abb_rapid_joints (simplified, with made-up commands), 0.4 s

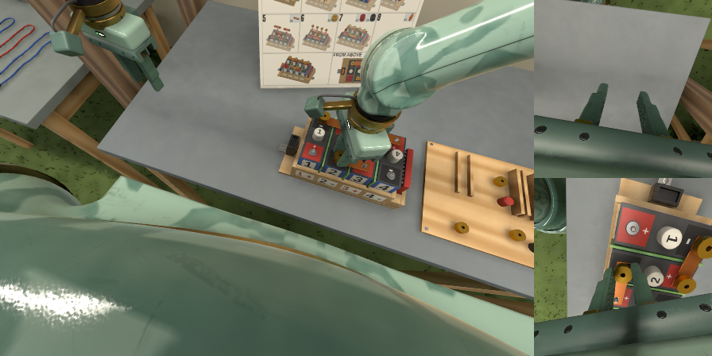R joints 129 10 -133 118 122 -53 168, 368 -59 111, 0 1 -100, 91 42 0, 23. L joints 91 80 -80 124 129 -115 74, 373 368 174, 0 0 -100, 13 99 0, 42. Torso joints 345. Base. Head 19 68. Camera 118 19 498, 36 12 -92, 32 -95 0
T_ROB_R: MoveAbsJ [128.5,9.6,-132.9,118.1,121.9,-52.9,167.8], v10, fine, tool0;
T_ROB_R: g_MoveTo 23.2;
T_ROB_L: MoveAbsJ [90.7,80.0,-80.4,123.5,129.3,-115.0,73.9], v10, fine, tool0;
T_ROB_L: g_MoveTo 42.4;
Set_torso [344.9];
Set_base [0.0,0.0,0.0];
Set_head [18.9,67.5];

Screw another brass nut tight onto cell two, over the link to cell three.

T_ROB_R: MoveAbsJ [128.4,9.4,-132.8,117.9,122.0,-52.9,168.0], v10, fine, tool0;
T_ROB_R: g_MoveTo 38.2;
